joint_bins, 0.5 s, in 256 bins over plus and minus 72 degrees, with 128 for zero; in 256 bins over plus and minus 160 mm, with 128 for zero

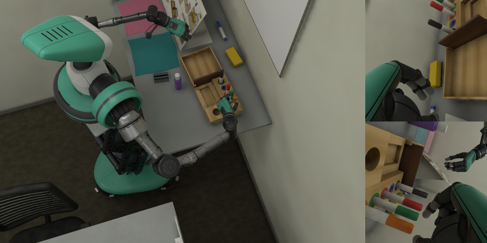R joints -3 57 -2 86 128 -55 -159, 494 -357 162, 88 22 -42, -24 97 0, 17, tips 15 24 124, 15 69 126, 6 43 73, -10 40 64, -21 38 57. L joints 33 32 -38 101 52 -56 -41, 534 69 178, 45 0 -89, -29 95 -14, 27, tips 15 -26 124, 24 -68 126, 6 -67 125, -10 -40 66, -21 -39 60. Torso joints 449. Base. Camera -141 -890 1761, 22 34 -92, 79 -61 -4

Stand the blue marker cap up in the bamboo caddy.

126 131 128 131 131 130 130 46 128 128 128 128 128 128 128 128 129 128 128 129 128 129 129 128 128 128 128 128 128 128 70 128 128 128 128 128 128 128 128 128 128 128 128 128 128 128 127 128 128 128
